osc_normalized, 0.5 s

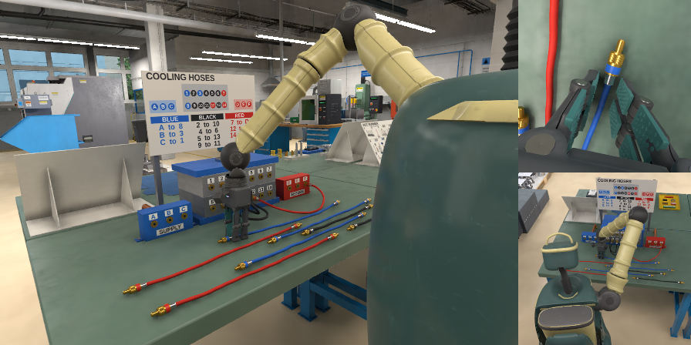R 663 -207 19, 1 4 -100, 95 -31 0, 26. Base. Camera 73 458 391, 59 -78 -21, -80 -59 -3

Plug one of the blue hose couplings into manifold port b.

[0.003, -0.002, -0.004, -0.005, -0.005, 0.000, 0.75, 0.000, 0.000, 0.000]
